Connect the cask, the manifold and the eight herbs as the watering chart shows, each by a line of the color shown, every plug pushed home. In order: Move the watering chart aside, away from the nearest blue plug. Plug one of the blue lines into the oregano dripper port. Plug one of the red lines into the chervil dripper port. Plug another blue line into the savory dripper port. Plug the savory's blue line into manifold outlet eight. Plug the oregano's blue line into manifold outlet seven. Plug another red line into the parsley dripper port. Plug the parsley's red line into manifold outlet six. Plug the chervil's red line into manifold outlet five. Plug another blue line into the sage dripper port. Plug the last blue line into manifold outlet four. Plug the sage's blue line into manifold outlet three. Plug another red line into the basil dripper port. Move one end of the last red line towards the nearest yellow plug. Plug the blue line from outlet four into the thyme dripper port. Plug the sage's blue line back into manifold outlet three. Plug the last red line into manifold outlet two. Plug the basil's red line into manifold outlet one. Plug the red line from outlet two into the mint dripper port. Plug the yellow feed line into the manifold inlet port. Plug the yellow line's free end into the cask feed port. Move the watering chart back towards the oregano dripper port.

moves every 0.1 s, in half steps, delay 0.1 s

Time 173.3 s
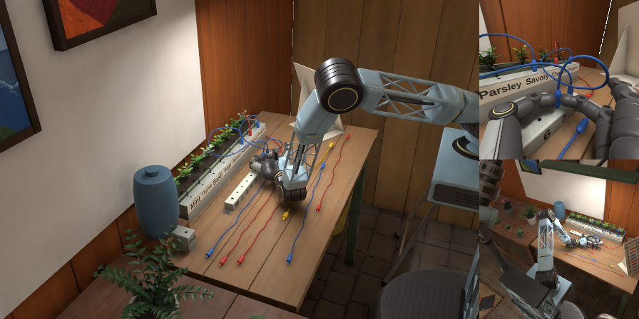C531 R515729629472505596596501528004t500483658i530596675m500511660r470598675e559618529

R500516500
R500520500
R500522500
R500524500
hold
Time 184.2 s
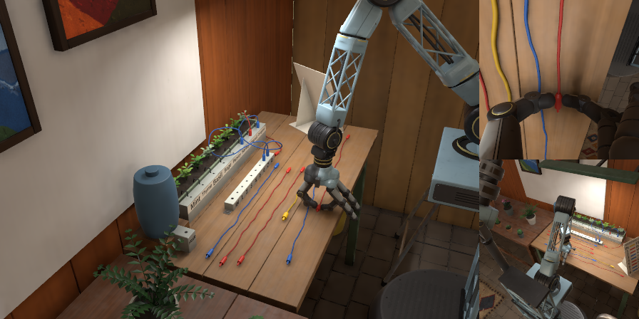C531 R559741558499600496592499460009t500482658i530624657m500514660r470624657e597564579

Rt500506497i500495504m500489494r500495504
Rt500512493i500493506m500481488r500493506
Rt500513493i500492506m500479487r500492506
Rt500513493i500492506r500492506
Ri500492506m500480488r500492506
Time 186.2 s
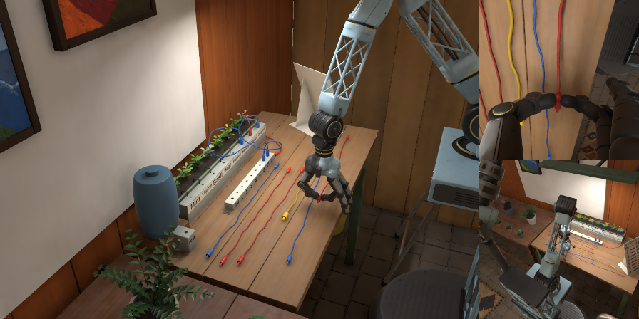C531 R559732558499600496592499460004t500483657i530595676m500511659r470595676e605558582

hold
R500472500507498498500
R499440498516498496500
R498420493530496496500e544452429
R496418493540496497500e538458420
R494418492547496497500e532464413
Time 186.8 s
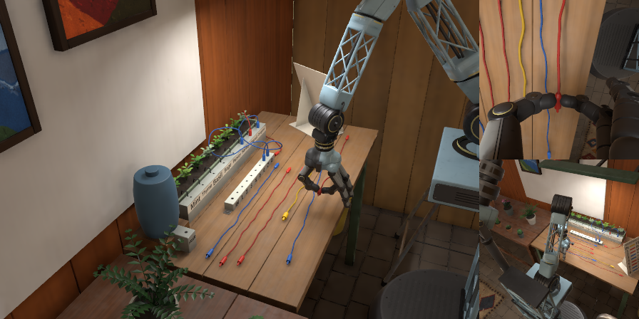C531 R559722558501600506592501462004t500483657i530595676m500511659r470595676e611552574

R492416491549496498500
R491416489551496498500
R487408486554496499500
R486396485557498496500
R484390483559502492500
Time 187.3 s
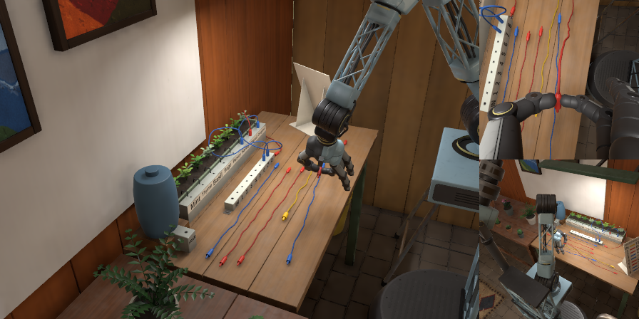C531 R557700556501589546594515469004t500483657i530595676m500511659r470595676e618545554

R482390482558504486500
R480394482558506480500
R480396482557508475500
R480396482556510473500
R478394481553508470500
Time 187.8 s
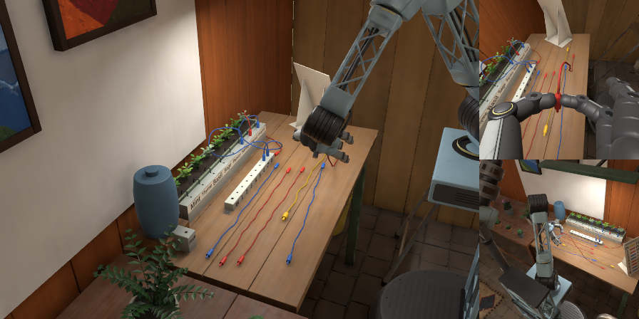C531 R553672553513557581596515474004t500483657i530595676m500511659r470595676e611549540

R476388483549508467500
R471402492544504471500
R458452523531496480500e475524457
R443506558519488491500e484520447
R434544583511480497500e479524465
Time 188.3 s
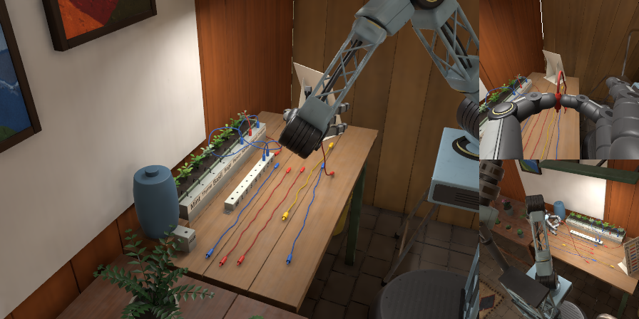C531 R546648551525521594597500474004t500483657i530595676m500511659r470595676e602556531

R429562592509472498500e470526495
R428566598507468498500
R426564597506464500500
R424562596504462501500
R424562594504460501500
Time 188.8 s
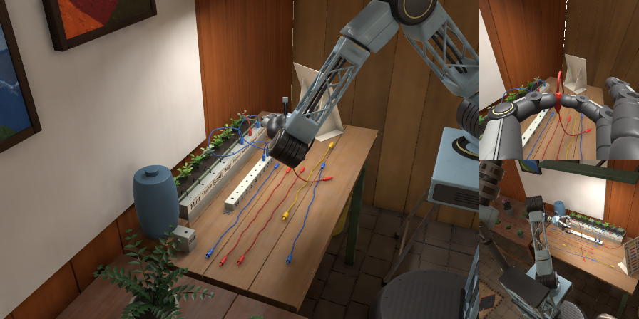C531 R527661574505513599600500495004t500483657i530595677m500511659r470595676e594563529

R424564594506458500500
R425566593506458500500
R427570591504460501500
R432572590504460501500
R435578587504462501500
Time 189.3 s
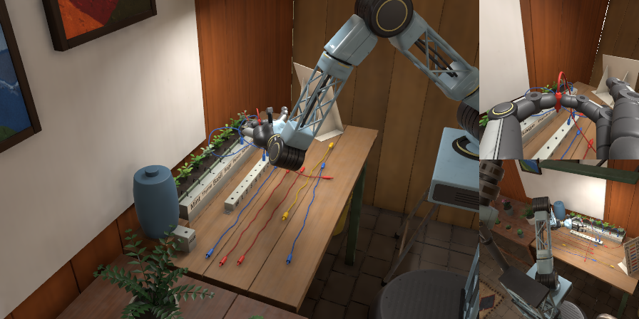C531 R507678598472508596596500528004t500483657i530595677m500511659r470595676e584572537

R436584583504464501500
R439588580503466503500
R444588575501470502500
R457582562502476501500
R467574549502484501500
